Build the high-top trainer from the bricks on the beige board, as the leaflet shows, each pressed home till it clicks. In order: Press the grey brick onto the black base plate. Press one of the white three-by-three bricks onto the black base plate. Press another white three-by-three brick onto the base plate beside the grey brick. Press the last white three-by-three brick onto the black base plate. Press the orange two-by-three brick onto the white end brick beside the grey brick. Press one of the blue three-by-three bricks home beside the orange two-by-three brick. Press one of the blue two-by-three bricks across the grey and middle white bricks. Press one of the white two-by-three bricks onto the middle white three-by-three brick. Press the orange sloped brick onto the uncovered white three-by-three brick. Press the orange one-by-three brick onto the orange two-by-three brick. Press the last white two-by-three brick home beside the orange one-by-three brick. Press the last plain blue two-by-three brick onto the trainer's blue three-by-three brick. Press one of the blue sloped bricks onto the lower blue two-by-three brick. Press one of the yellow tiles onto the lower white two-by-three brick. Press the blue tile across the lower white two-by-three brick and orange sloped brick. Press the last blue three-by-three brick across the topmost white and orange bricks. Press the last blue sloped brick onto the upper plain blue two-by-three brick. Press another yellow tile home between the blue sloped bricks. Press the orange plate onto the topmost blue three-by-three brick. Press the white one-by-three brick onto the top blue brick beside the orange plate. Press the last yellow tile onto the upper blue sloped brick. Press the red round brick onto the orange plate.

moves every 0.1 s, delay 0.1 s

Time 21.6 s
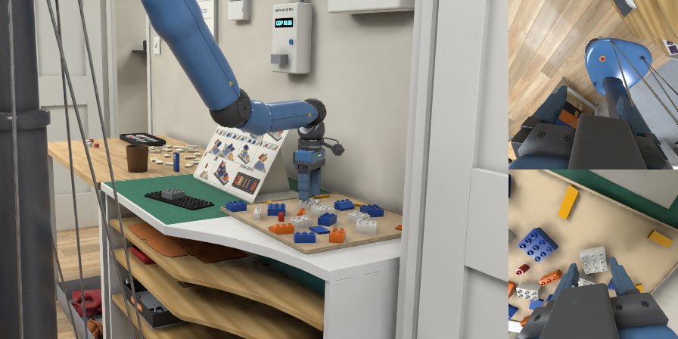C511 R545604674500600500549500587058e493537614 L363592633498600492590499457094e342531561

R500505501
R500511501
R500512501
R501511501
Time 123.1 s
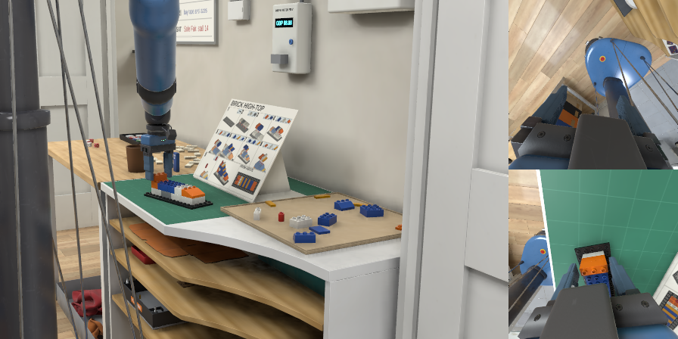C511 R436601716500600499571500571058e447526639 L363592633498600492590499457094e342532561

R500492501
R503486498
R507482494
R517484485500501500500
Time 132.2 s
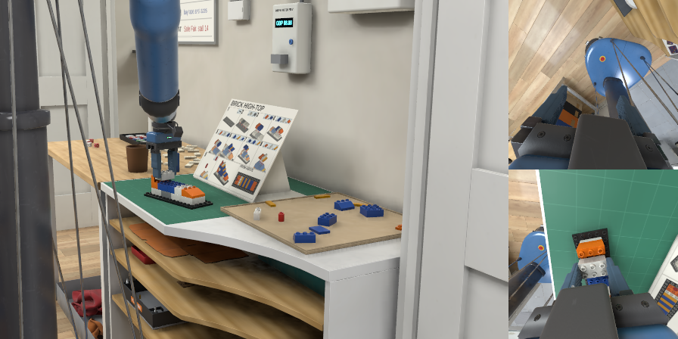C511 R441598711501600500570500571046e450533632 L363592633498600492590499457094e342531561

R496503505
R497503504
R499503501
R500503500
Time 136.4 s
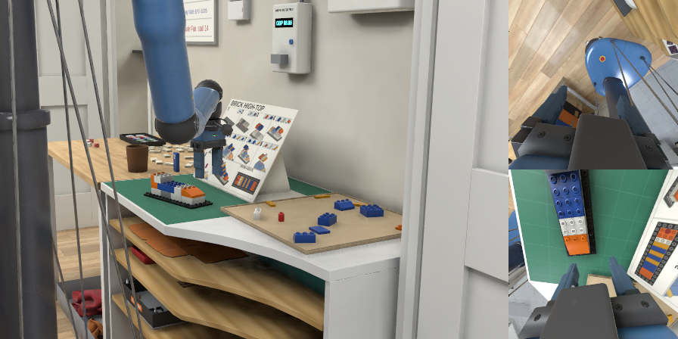C511 R478594687499600500564500577058e463547609 L363592633498600492590499457094e343531561

R556506461499497499500
R556505461499496499500
R557505461500496499500
R556505462500497499500
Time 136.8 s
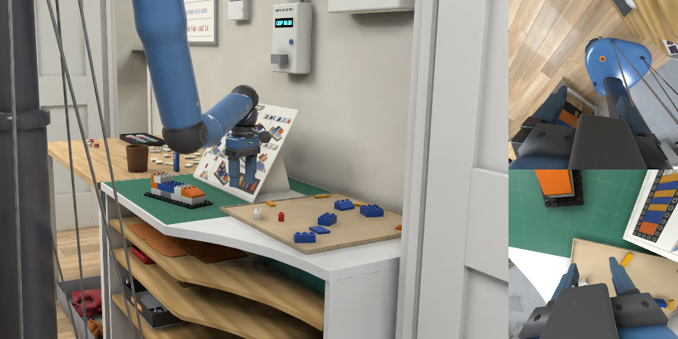C511 R506596668499600500559500580058e470551597 L363592633498600492590499457094e343531561

R556505462499497499500
R557505461499496499500
R557505461500496499500
R555506463500497499500
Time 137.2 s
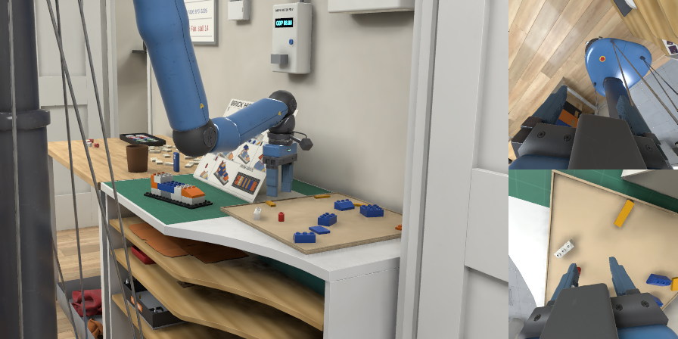C511 R530598652499600500555500584058e477550594 L363592633498600492590498457094e343531561

R551507465500497500500
R542508472
R531510479499498499500
R518509488
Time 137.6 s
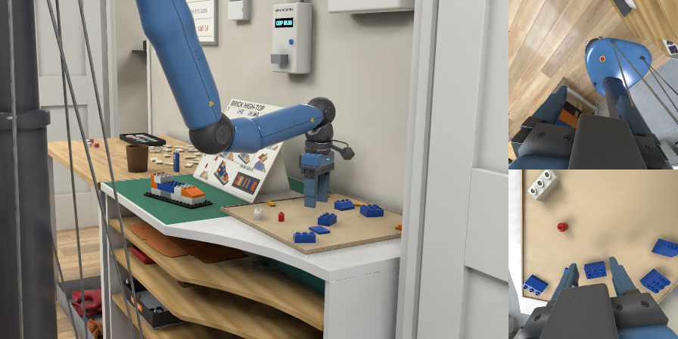C511 R550602638499600501552500585058e486548593 L363592633498600492590499457094e343531561

R508506495
R503503499
hold
hold
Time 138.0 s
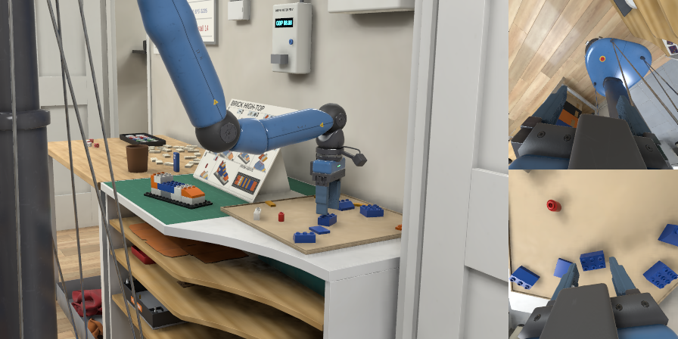C511 R554604636500600500551500586058e487548593 L363592633498600492590499457094e342531561

hold
hold
R500506499
R500512499
R500514499501499500500
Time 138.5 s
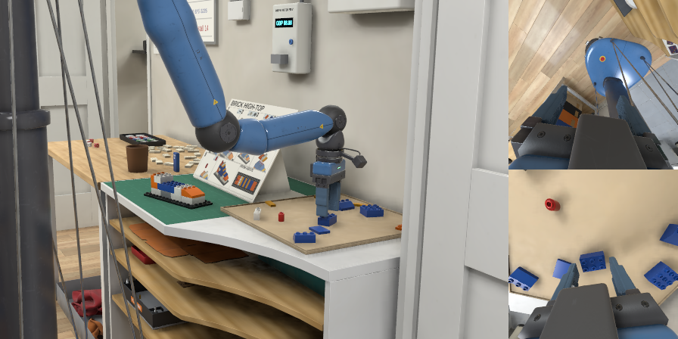C511 R554606636500600500551501586058e487548593 L363592633498600492590499457094e342531561

R500512499
R500507500
R500502500
hold
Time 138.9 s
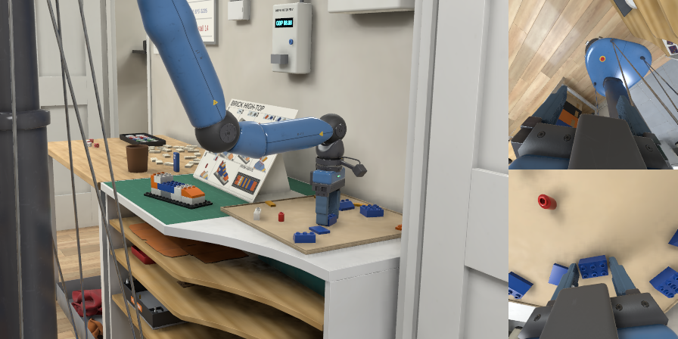C511 R554610636500600500550500586058e487548593 L363592633498600492590499457094e342531561

R500499500500500500460
R500499500500500500460
R500500500500500500460
R500500500500500500460
R500500500500500500490
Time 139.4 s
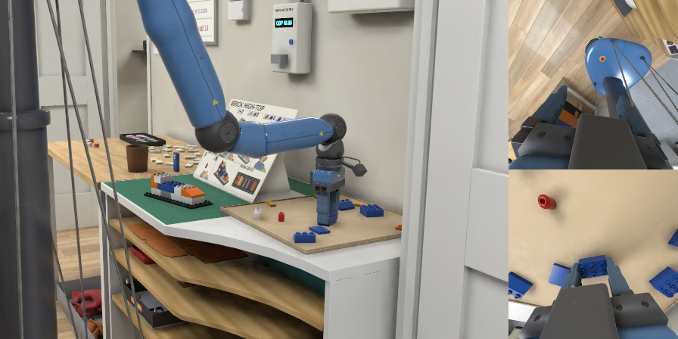C511 R554610636500600500550500586046e487548593 L363592633498600492590499457094e342531561

R500497500500500500490
R500494500500500500490
R500488500
R500483500
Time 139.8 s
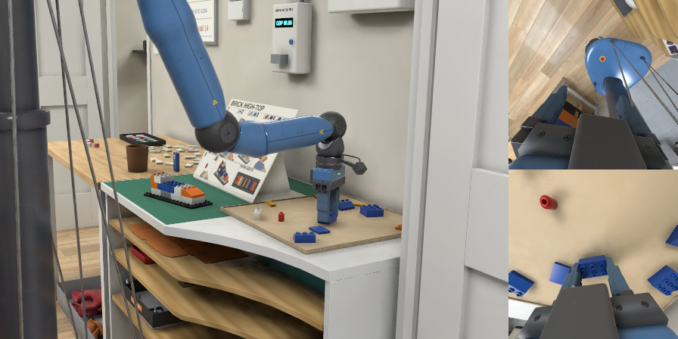C511 R554608636500600501550500586046e487548592 L363592633498600492590499457094e342531561

R500481500
R500482500
R500487500
R500492500
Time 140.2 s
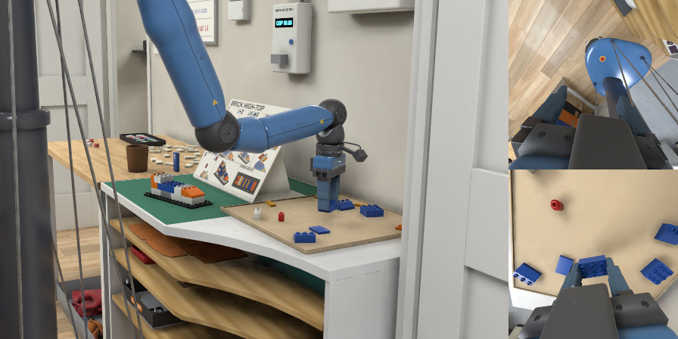C511 R554600636500600501550500586046e487548593 L363592633498600492590499457094e342531561

R500496500
hold
hold
R494499504500501500500
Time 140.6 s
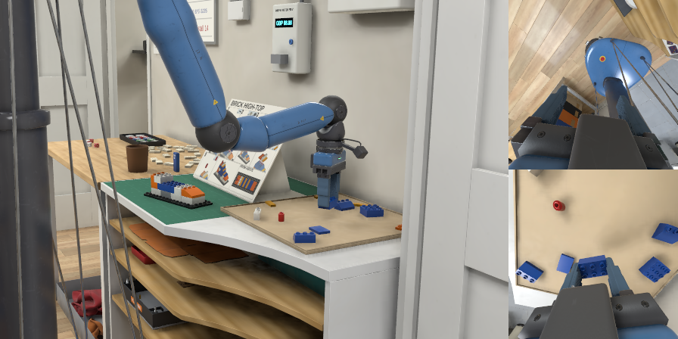C511 R554599636500600501550500586046e487548593 L363592633498600492590499457094e342531561

R486499509
R475498517500502500500
R465497524500502500500
R455497530500503500500
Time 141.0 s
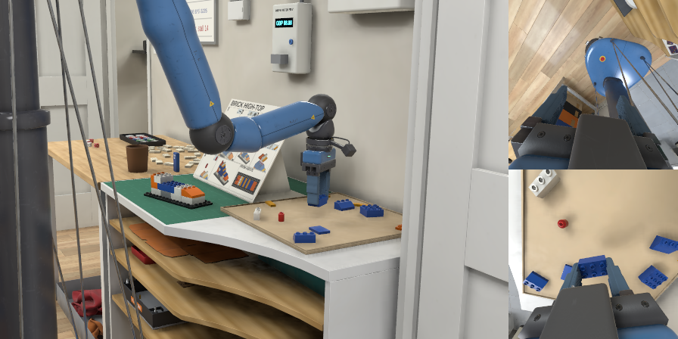C511 R546599641500600500552500585046e483549593 L363592633497600492590499457094e342531561

R449497534500503500500
R446497536500503501500
R446496536500504501500
R447496536500504501500
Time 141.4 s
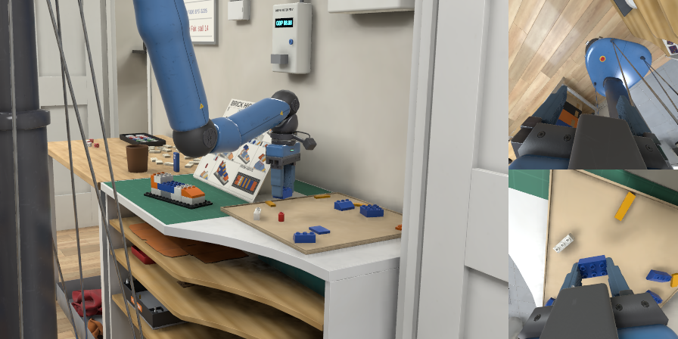C511 R520597658500600500557500582046e473551595 L363592633498600492590499457094e342531561

R447496536500503501500
R447496536501503501500
R447496537501504500500
R447496537500504500500
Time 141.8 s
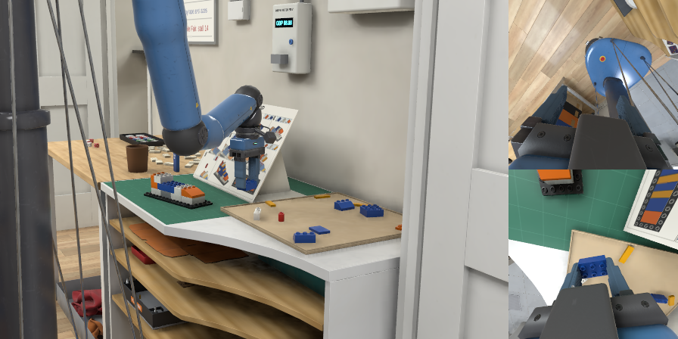C511 R497595673501600500561500579046e467550600 L363592633497600492590499457094e342531561

R446496536500503501500
R446496537501503501500
R447497537501504501500
R447496536500504501500
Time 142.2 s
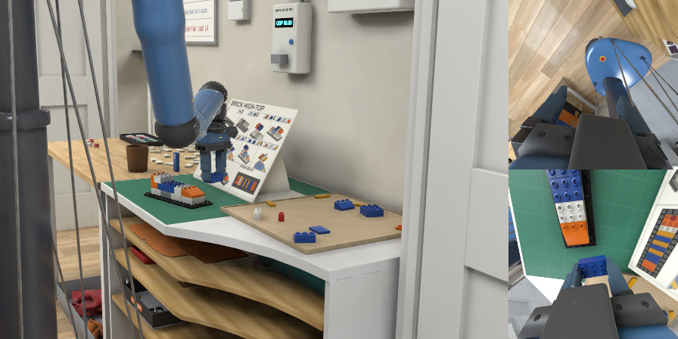C511 R473594689500600500566500575046e462547610 L363592633497600492590499457094e342531561

R448496536500503501500
R452499533501503500500
R458503528501503500500
R469507521
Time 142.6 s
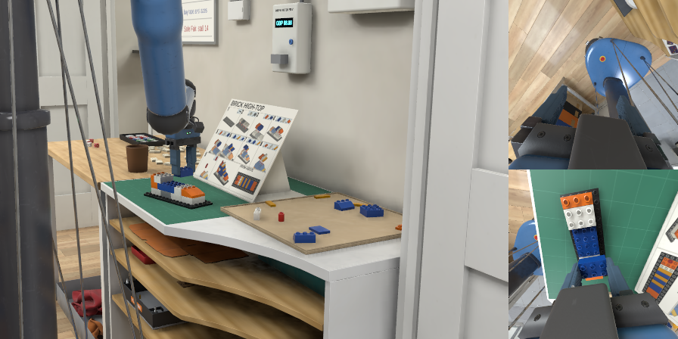C511 R454594701501600500569500573046e456542620 L363592633498600492590499457094e342531561

R481509513500501501500
R492509506
R498508502
hold
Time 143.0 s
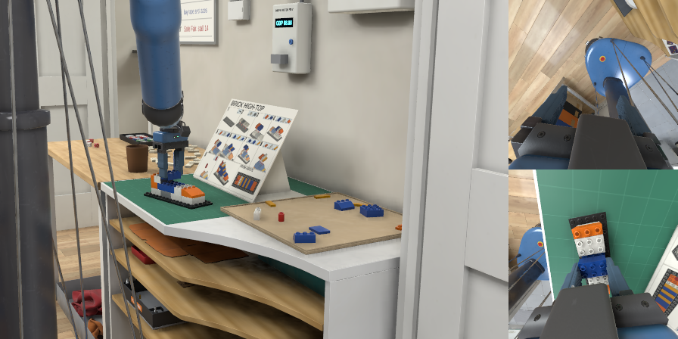C511 R446598706500600500570500571046e452538626 L363592633498600492590499457094e342531561

hold
hold
hold
hold
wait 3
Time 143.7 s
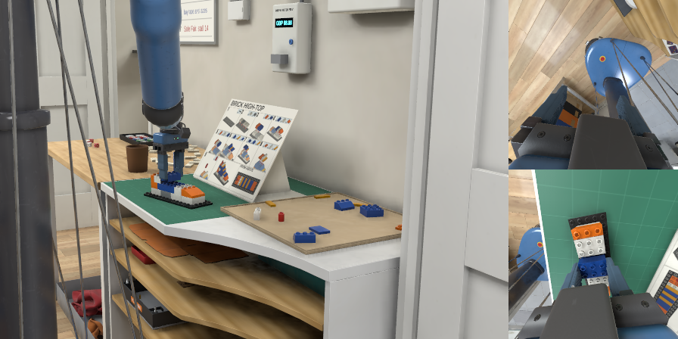C511 R446598706500600500570500572046e452538626 L363592633498600492590499457094e342531561

R500500500
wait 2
R498501503
R497503505
R498503504
R499504501
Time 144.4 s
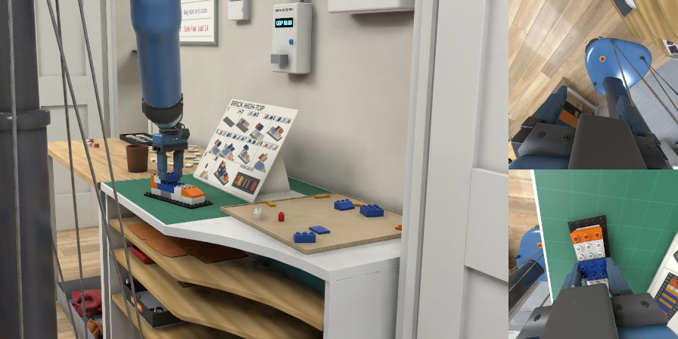C511 R446599707500600500570500572046e452537628 L363592633498600492590499457094e342531561

R500503500
R500503500
hold
R500502500
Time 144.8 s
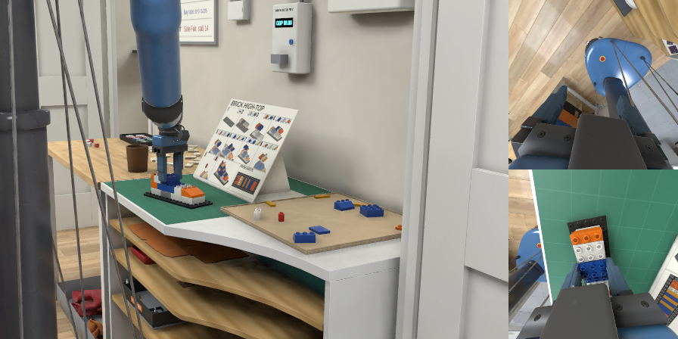C511 R445600707500600500570500571046e452537628 L363592633498600492590499457094e342531561

R500502500500500499500
hold
hold
R500504499
R500507499
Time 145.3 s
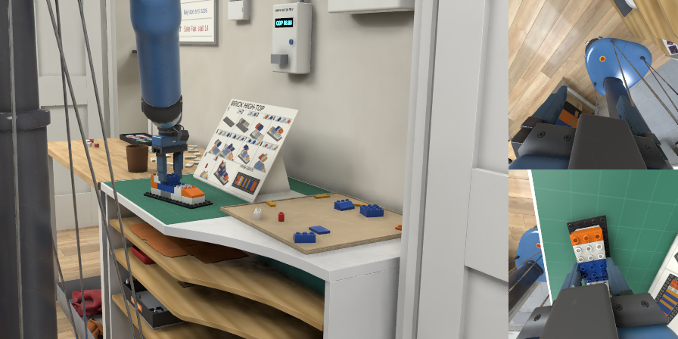C511 R445600707501600500570500571046e452537628 L363592633498600492590499457094e342531561

R500509499
R500511499
R500512500
R500512499
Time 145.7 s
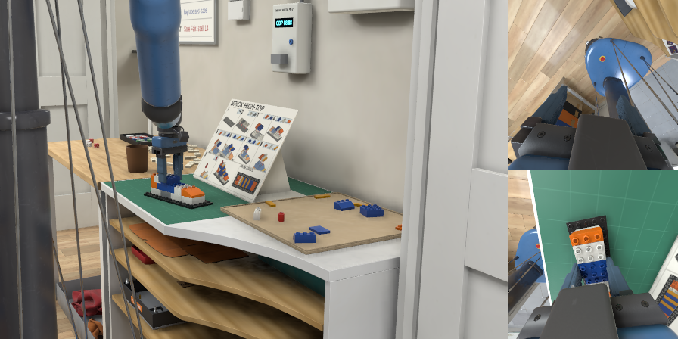C511 R445601707500600501570499571046e452537628 L363592633498600492590499457094e342531561

R500513499
hold
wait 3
R500506499
R500501499499500500512
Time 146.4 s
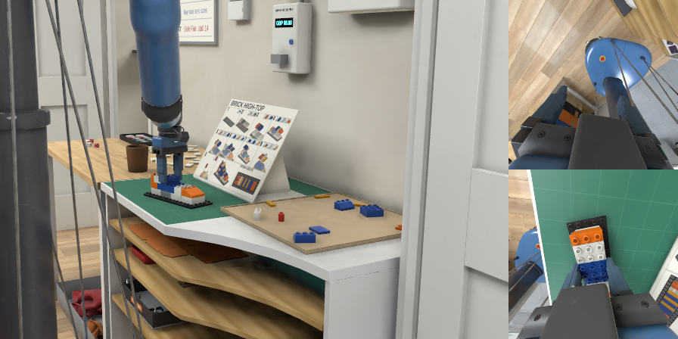C511 R445601707500600501570499571046e452536628 L363592632498600492590499457094e342531561

R500500499
R500500499500500500500
hold
hold
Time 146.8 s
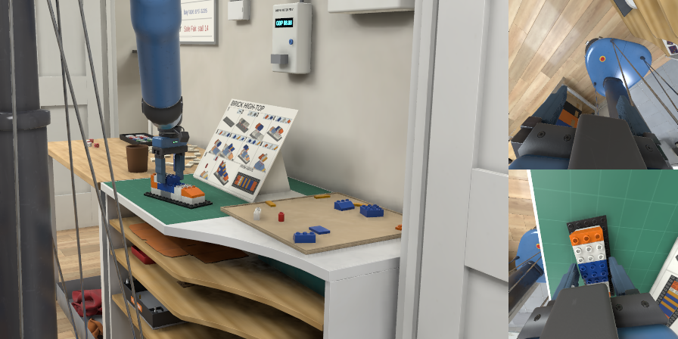C511 R445601707500600501570500571058e452537627 L363592633498600492590499457094e342532561

hold
R500499501
R500496501
R500491499
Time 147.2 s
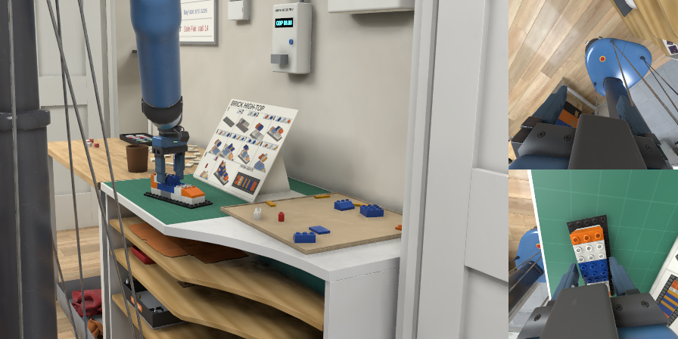C511 R445600707500600500570500571058e452537627 L363592633498600492590499457094e342531561

R502485497500503500500
R505482493500507500500
R512484486499514500500
R519488478499523500500
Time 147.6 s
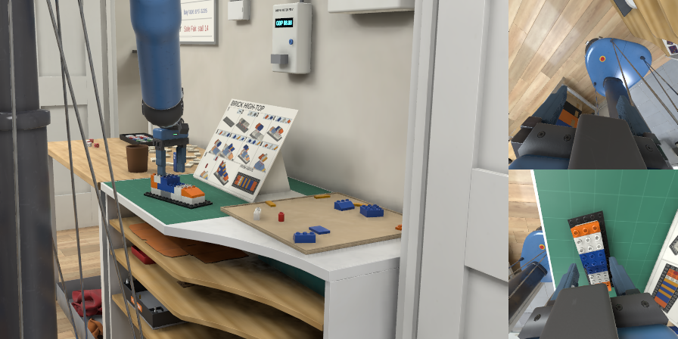C511 R448593704500600500578500563058e453539624 L363592633498600492590499457094e342531561

R526495469499532500500
R530500463498538499500
R532503460498540499500
R533504459499541499500
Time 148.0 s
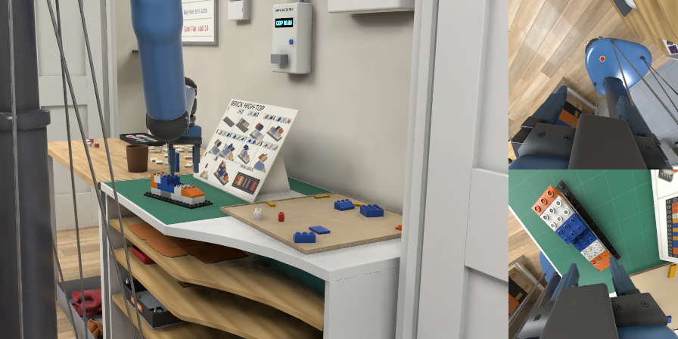C511 R461592689500600498599500514058e458547611 L363592633498600492590499457094e343531561

R533504460498541499500
R533504460498541499500
R533504460498541498500
R533504460498541498500
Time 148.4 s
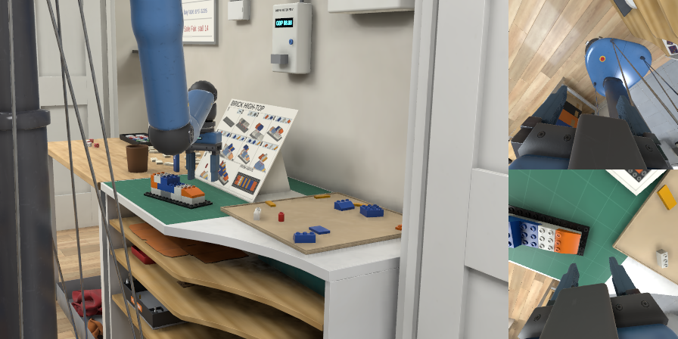C511 R476594672500600496588498453058e461552597 L363592633498600492590499457094e343531561

R533503460498541498500
R533503460498541497500
R533503460499541497500
R533504460499541497500
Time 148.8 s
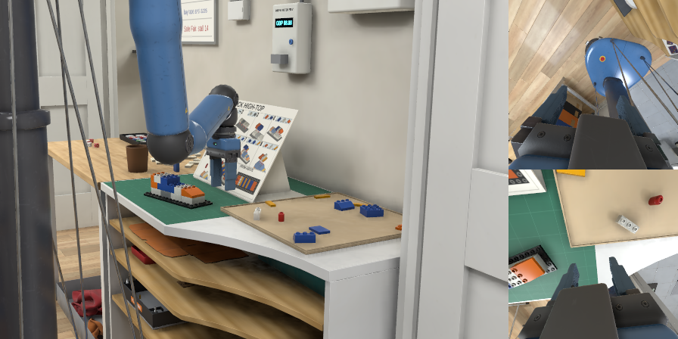C511 R490595654500600495543495410058e461554585 L363592633498600492590499457094e343531561

R533504460498541497500
R533503460498541497500
R533504460498541496500
R534504461498541496500
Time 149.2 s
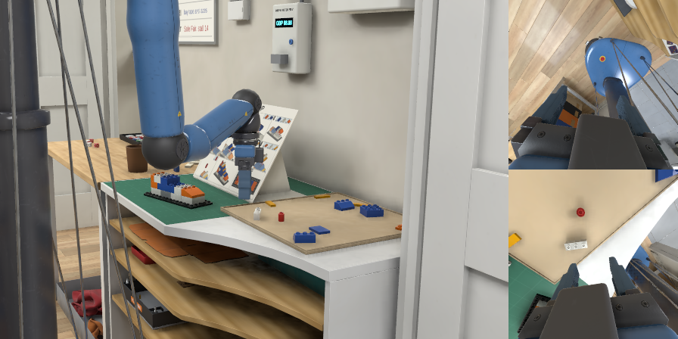C511 R505597637500600492482493402058e459555577 L363592633498600492590499457094e343531561

R534503460498541496500
R533503460498541495500
R533504460498541495500
R534504461499540495500
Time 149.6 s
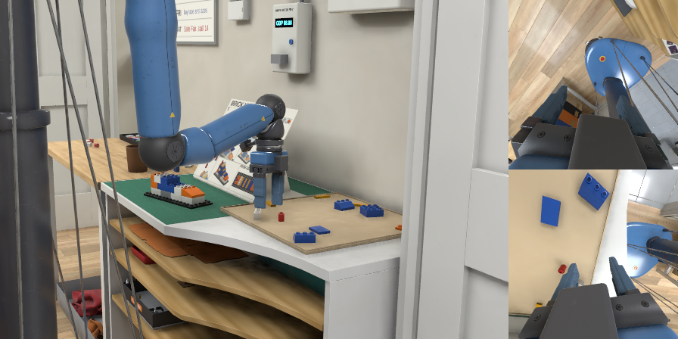C511 R520599619500600490427493432058e459555575 L363592633498600492590499457094e343531561

R533504462499539495500
R530505464498537495500
R525507471498530496500
R519509479499521497500
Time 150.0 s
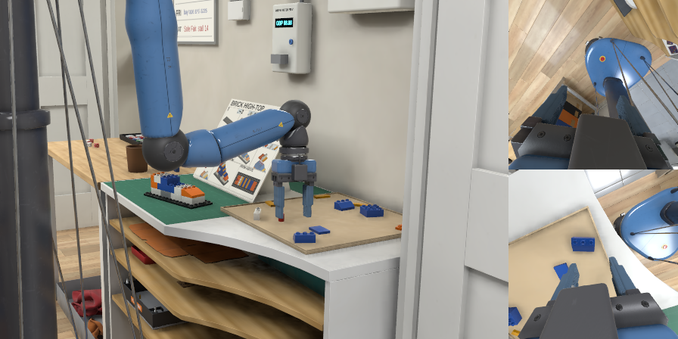C511 R533601604500599489402498480058e462555576 L363592633498600492590499457094e343531561

R512508488499512498500
R505506495499505499500
R502503499
hold
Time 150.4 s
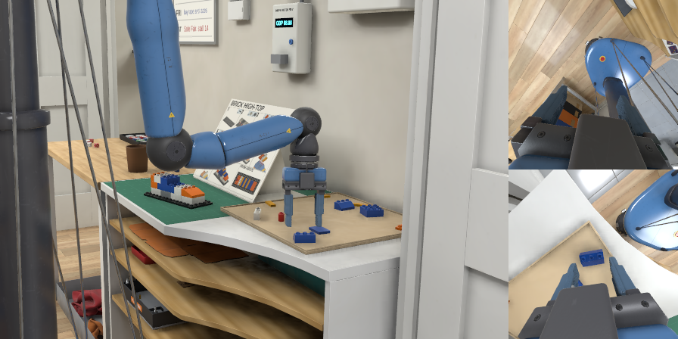C511 R536604601501599488400500492058e463555576 L363592633498600492590499457094e342531561

R500500500
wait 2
R500500499
R501502499
R501508499
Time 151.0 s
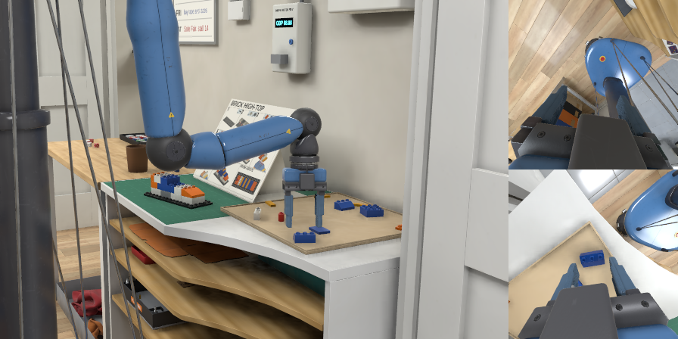C511 R536604600501599488400500491058e463555576 L363592633498600492590499457094e342531561

R501514499
R501515499
R500512500
R500506500500500499500
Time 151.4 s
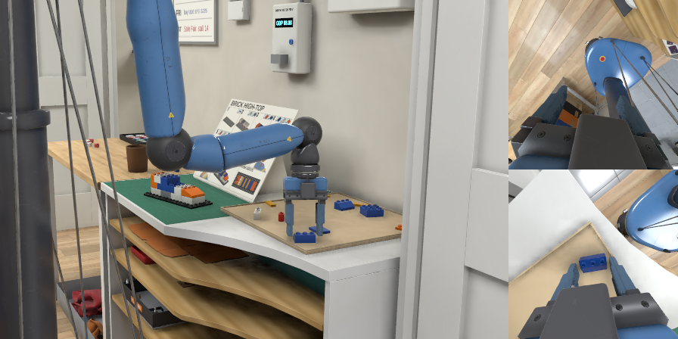C511 R537610600501599488400500491058e463555576 L363592633498600492590499457094e342531561

hold
hold
R499500500500500500460
R500500500500500500460
R500500500500500500460
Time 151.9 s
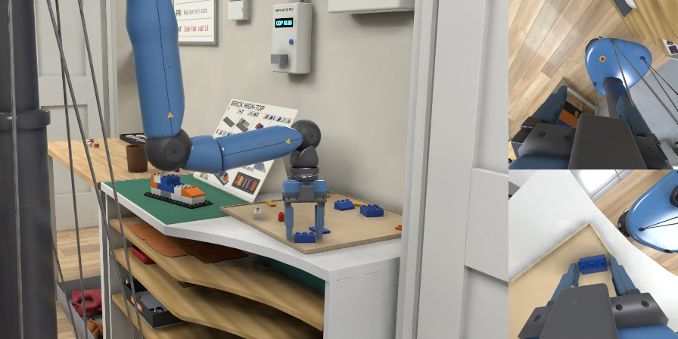C511 R536611600502599488400500491058e462555576 L363592633498600492590499457094e342531561

hold
hold
R500500500500500500460
R500499500500500500490
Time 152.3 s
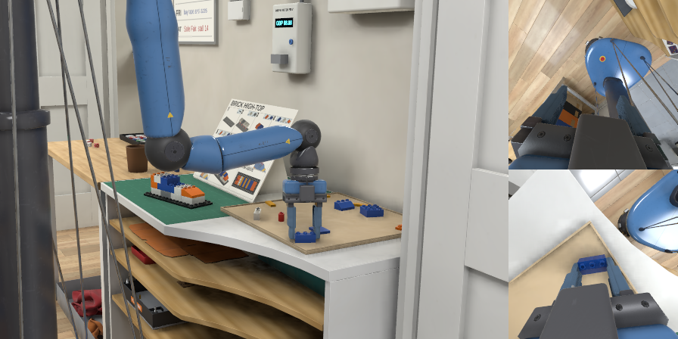C511 R536611600501599488400500491047e462555576 L363592633498600492590499457094e342531561

R500497500500500500490
R500494500500500500490
R500488500
R500483500
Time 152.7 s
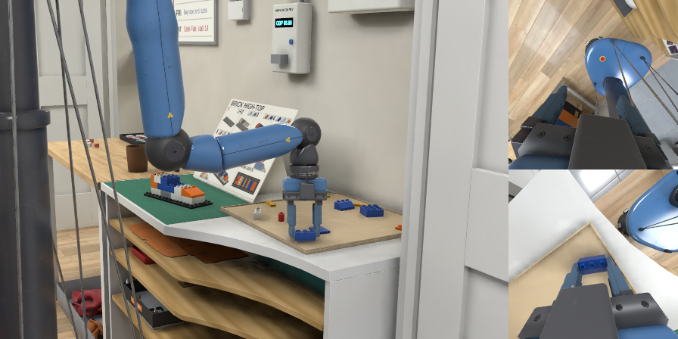C511 R536608600502599488400501491047e462555576 L363592633498600492590499457094e342531561

R500482500
R500482500
R501486500
R501492500
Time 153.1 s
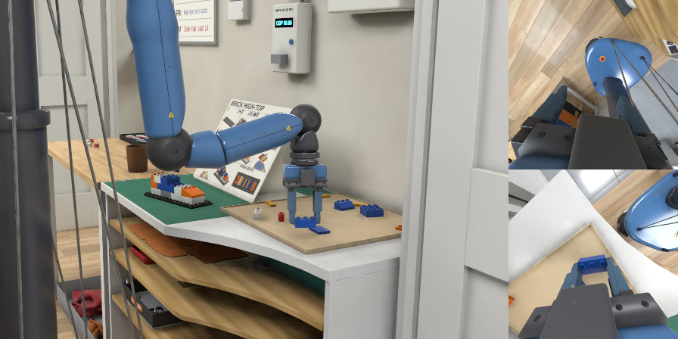C511 R536601600502599488400501491047e463555576 L363592633498600492590499457094e342531561

R500496500
hold
hold
hold
R497500504501496501500
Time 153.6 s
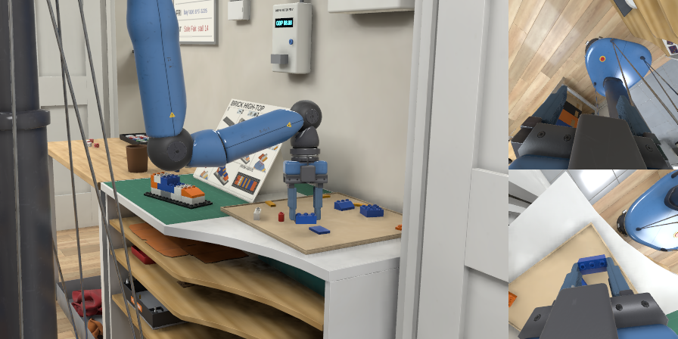C511 R536599600501599488400500491047e463555576 L363592633498600492590499457094e342531561

R492499510501490502500
R485499518501481503500
R479498525501473504500
R474498531502466504500
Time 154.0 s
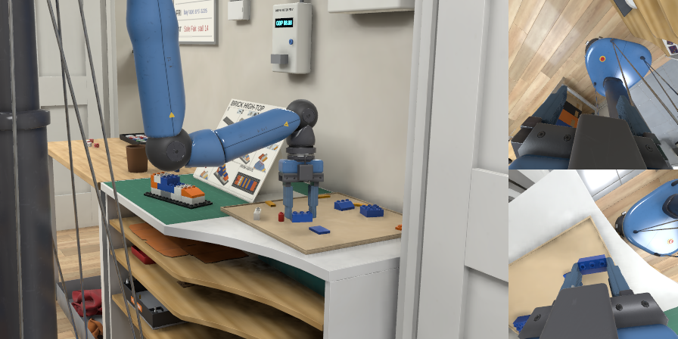C511 R533599604501599489403498475047e462555576 L363592633498600492590499457094e342531561

R471497536503461505500
R469497538503459505500
R469498538503458505500
R469498538503459505500
